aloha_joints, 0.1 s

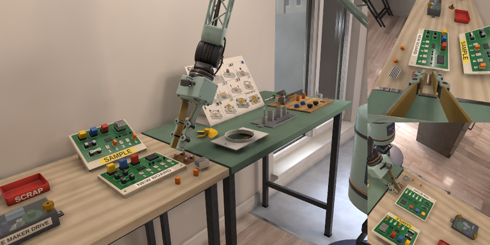R joints 58 39 123 90 27 36, 541 -530 55, 53 1 -85, 1 -100 0, 22. Torso joints 119. Base. Camera 1129 230 446, -60 -74 -31, -75 65 -8
[1.012, 0.675, 2.155, 1.574, 0.468, 0.621, 0.12, 0.119, 0.000, 0.000, 0.000]

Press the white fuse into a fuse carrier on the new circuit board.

[1.012, 0.695, 2.156, 1.612, 0.469, 0.574, 0.12, 0.119, 0.000, 0.000, 0.000]
